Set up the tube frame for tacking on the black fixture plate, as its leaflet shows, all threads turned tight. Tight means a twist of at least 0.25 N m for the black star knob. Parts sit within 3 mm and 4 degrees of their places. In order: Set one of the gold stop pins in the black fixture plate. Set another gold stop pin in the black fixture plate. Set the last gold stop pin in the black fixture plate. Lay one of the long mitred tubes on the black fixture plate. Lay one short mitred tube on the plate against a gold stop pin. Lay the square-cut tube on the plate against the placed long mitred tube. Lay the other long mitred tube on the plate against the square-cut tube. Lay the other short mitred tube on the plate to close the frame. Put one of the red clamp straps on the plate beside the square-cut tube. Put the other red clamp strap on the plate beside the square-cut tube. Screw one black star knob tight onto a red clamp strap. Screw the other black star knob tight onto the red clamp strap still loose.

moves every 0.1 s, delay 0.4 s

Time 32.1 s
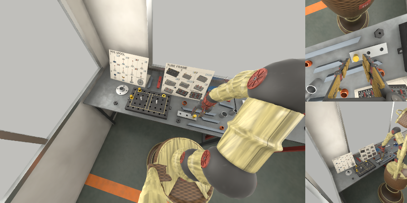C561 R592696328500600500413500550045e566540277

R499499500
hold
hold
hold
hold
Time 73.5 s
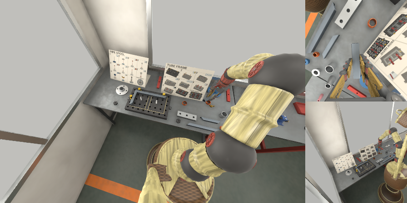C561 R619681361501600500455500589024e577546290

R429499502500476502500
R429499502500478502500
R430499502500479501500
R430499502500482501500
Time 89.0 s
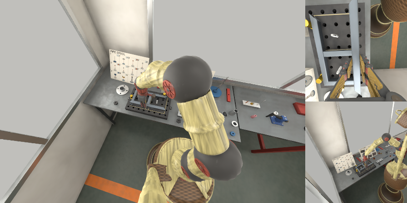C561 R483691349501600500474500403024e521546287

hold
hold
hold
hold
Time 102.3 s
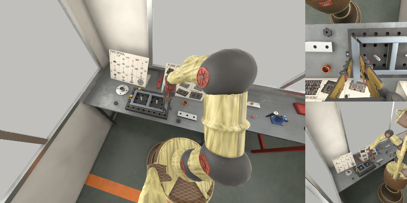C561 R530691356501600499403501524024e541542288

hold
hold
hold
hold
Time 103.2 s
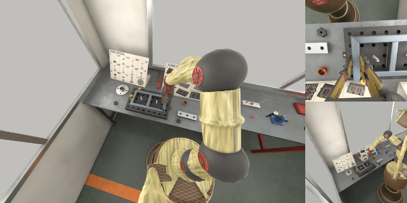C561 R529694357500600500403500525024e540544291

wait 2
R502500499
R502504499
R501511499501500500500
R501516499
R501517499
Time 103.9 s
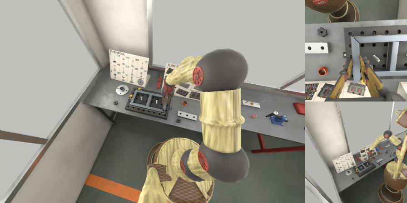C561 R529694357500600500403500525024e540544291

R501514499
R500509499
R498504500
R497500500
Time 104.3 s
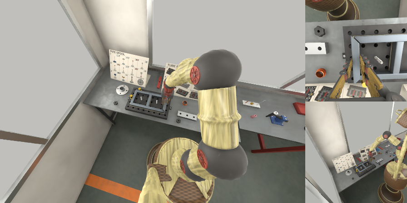C561 R530700357500600500403500525024e540546294

R497499500
hold
R500499499
R501500499
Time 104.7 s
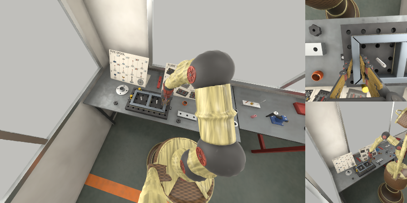C561 R529704357500600500403500525024e539549297

hold
R501500498
hold
hold
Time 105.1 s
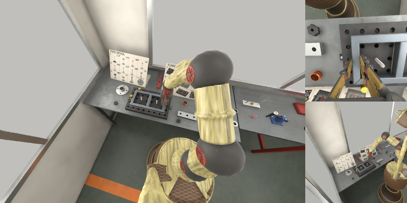C561 R528704357500600501403500525024e539549297

R501499499
R501498499499500500515
hold
hold
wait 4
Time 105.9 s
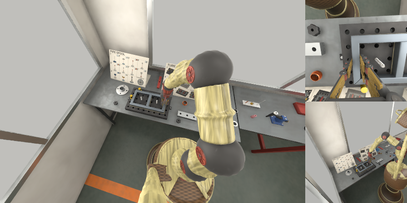C561 R528704357500600500403500525024e539549297

hold
hold
hold
R501492499
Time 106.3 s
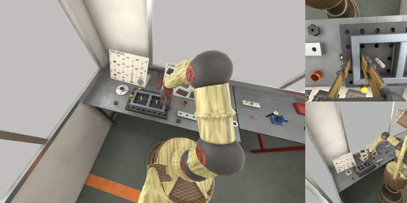C561 R528704357500600500403500525040e539549297

R502484499500500500508
R503472499
R508465499
R523461502
R541464503500501500500
R557472505
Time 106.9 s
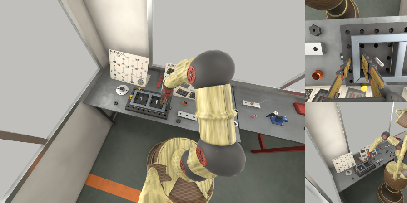C561 R528702357500600500403500525040e539548296

R566482506
R570490507
R571494507500501499500
R571497506
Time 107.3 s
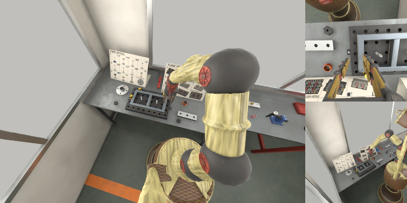C561 R537687358500600501403500526048e545541287

R571498506500501499500
R572500505
R572500506500501499500
R572500507
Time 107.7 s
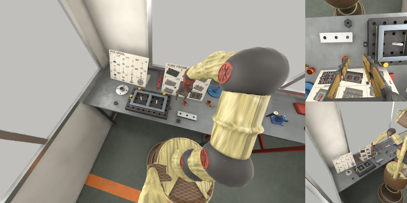C561 R563683361499600500404499527048e554540286

R571500507
R571499508500501498500
R571499508
R571499509500501499500
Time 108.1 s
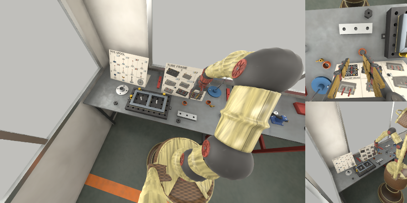C561 R592682363499600500404499528048e566543290

R570500510
R570500512
R569500513501501498500
R568499516
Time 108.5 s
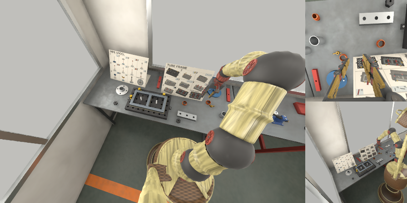C561 R620682366499600500404499529047e579549295

R567499518
R566500522500501499500
R564502526
R557509526
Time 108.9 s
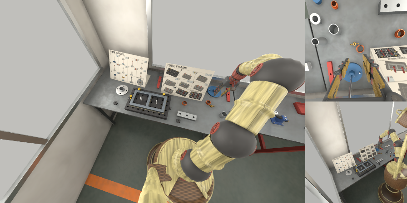C561 R648683371499600500405499530047e594558300

R549517525
R539529520501501498500
R529540516
R517545509
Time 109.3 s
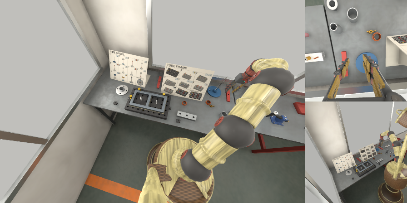C561 R675683380499600500405499531047e609575308

R508541505
R502530501
R498519499
R498509499
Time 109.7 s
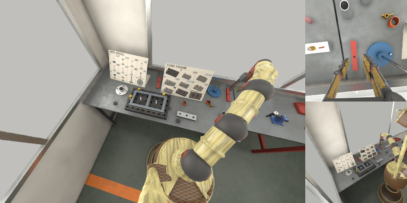C561 R692694388499600500405499532047e620599315

R498503499
hold
hold
hold
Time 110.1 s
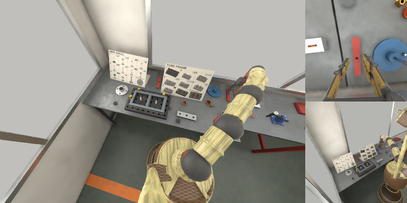C561 R695707389500600500405500532048e623610317

hold
hold
R496497498
hold
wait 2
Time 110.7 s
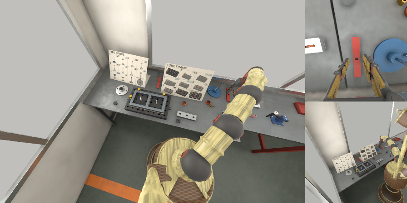C561 R695709389500600500405500532048e623611317

R498498499
hold
hold
hold
hold
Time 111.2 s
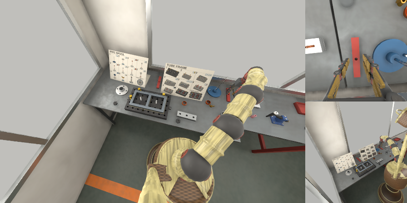C561 R694708389500600500405500532048e623610317

hold
R499501498
R499505499
R499511499
R499513500500499500500
R499511499
R499506499
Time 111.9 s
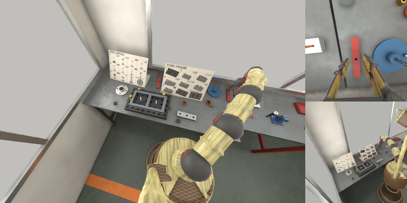C561 R694709389500600500405500532048e623610317

R498501498
hold
hold
R499498499500500500468
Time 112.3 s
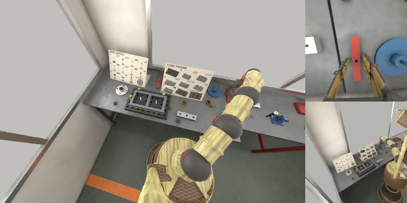C561 R694715390500600500405500531048e623614317

hold
hold
hold
hold
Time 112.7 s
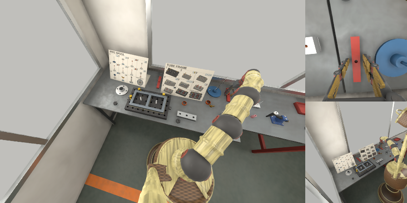C561 R694715390500600500405500531048e623614318

hold
hold
hold
hold
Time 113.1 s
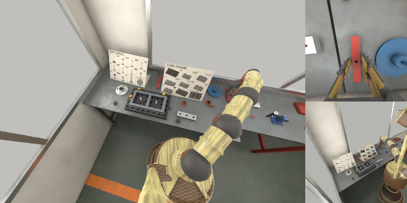C561 R695715390500600500405500531032e623615318

hold
R498491498
R498483498
R496467497
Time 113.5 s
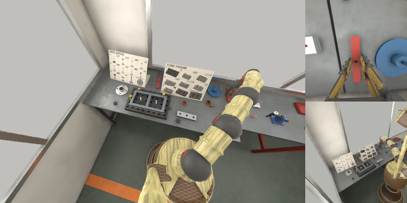C561 R695715390500600500405500531027e623615318

R493455494
R485449487
R477452480
R469460474
R464468469
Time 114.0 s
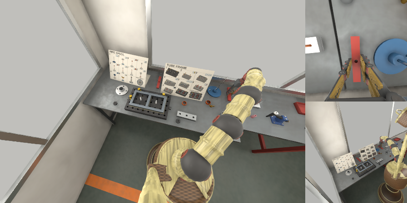C561 R694710389500600500405500531027e622610317

R458478465
R452486460499499501500
R447491457
R443495458
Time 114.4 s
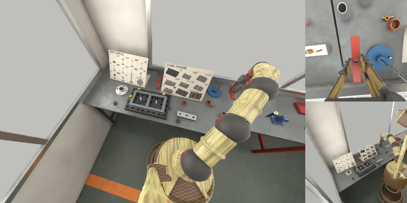C561 R686692383501600501405500531027e616587311

R440496463
R436498471
R434498477499499501500
R432498483
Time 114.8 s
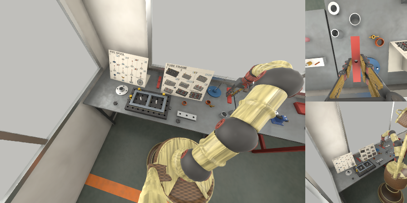C561 R668686368501600501405500530027e604566300

R431498488
R430498492
R429498495
R430498499500499501500
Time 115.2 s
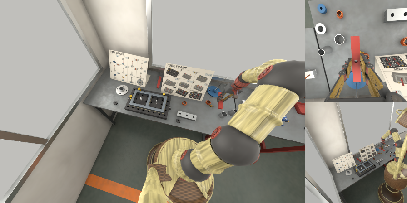C561 R644686356501600501405501530027e590552292

R430498502
R430498506
R430498507500499501500
R430499508
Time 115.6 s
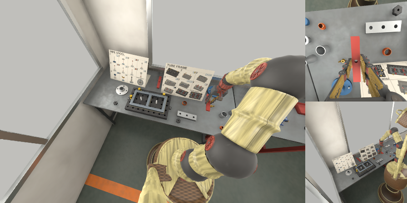C561 R616685352501600500404501530027e576545287

R430498510
R431498511
R431498511
R431498510500499501500
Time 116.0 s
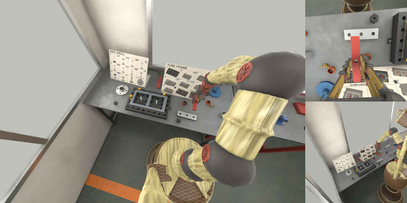C561 R588685354501600500404501528027e564542285

R431498511
R431498511
R431498511
R431498510
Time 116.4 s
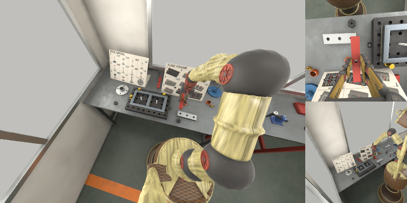C561 R561685358501600500404501528027e553541286

R431498510
R431498511501499501500
R431498511
R432499510
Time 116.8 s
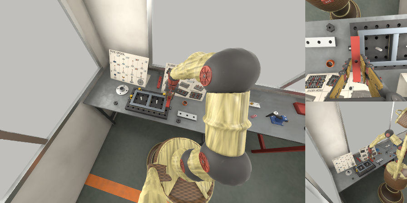C561 R533685362501600500404501527027e542542289

R434499510
R441499509
R449500508500499502500
R461503506
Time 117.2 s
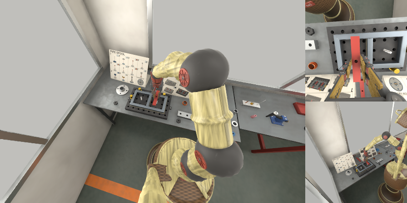C561 R505685367502600500404501526027e530546293

R473504505
R486506503
R495506500
R500503499
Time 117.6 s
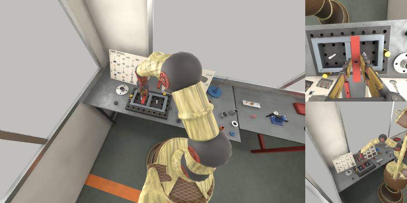C561 R482686370501600500403501526027e520551297

hold
hold
hold
hold
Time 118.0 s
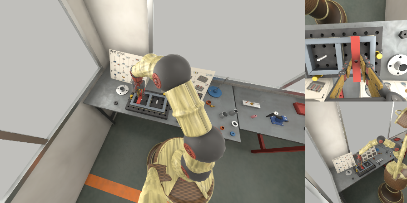C561 R474689371500600500403500526027e515554300

hold
R502498499
R503498499
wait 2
R501498499
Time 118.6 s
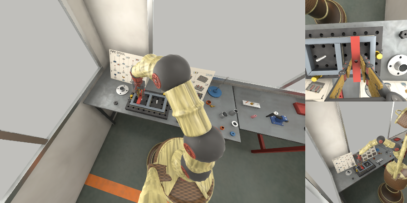C561 R474689371500600500403500526027e515554300

hold
hold
hold
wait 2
R501498499
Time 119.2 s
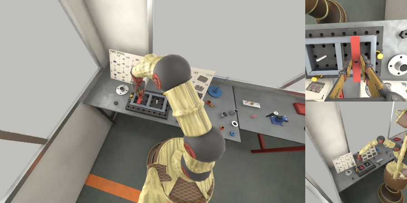C561 R475690372500600500403500526027e515554300

R501499499
R500501498
R500502498
R501503498
R501503499
R501503499
R501503499
R501503499
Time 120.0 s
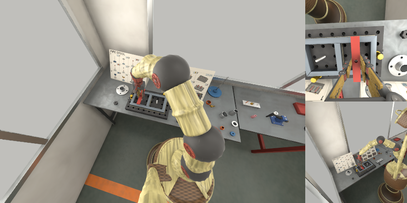C561 R474691371500600500403500526027e515555300

R501503499
R501503499
R501503499
R501503499
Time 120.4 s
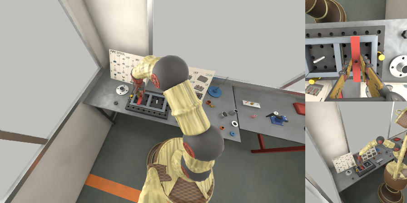C561 R474693371500600500403500526027e515556301

R501503498
R501503498
R501503498
R501503499
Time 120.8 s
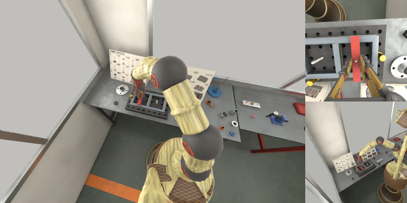C561 R474695372500600500403500526027e514557302

R501503499
R501502499
R501500499
hold
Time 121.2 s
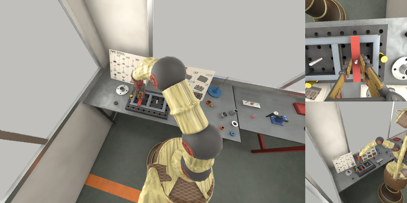C561 R475698371500600500403500526027e514558303

hold
hold
R501498500500500499516
hold
hold
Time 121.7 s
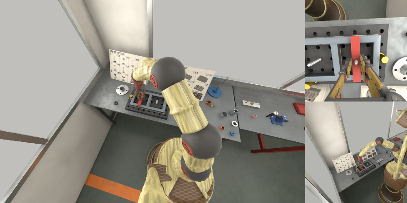C561 R474699372500600500403500526027e513559304

hold
hold
hold
hold
hold
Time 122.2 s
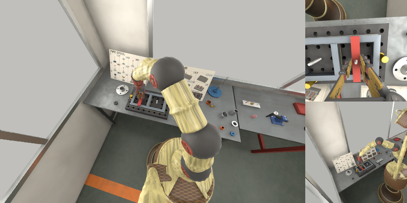C561 R475699372500600500403501526028e513559304

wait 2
R501492499
R501485499500500500495
R503475503
R509470509
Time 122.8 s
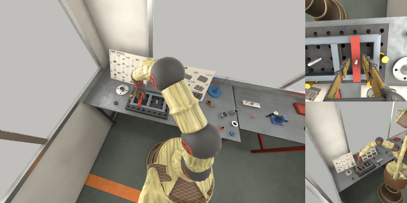C561 R475699372501600500403501526043e513559304

R519469524
R529473537
R536482547500499500500
R538489551
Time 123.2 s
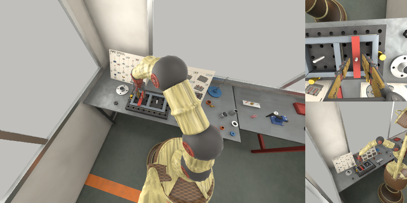C561 R475692373501600500403501526043e514557302

R539495551500499500500
R539497552
R540500552501499499500
R540503552501499497500
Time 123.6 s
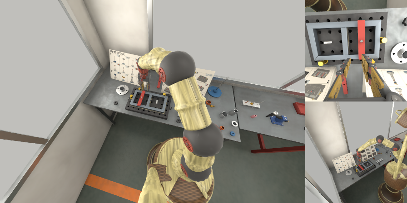C561 R487683388500600500403500525038e520556306

R540510550500499496500
R538516548500499495500
R532525541500499495500
R525530532501499495500
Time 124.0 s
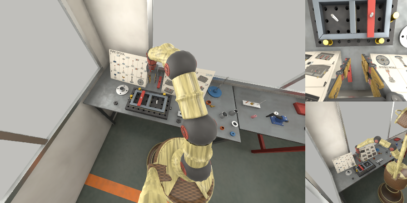C561 R502683410501600499403501524038e526564318

R515532518501499497500
R508528508
R503520501
R501513499
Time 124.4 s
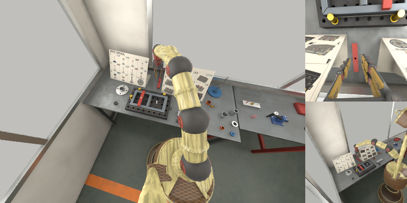C561 R516691428507600497403507522038e530580332

hold
R500501498
hold
hold
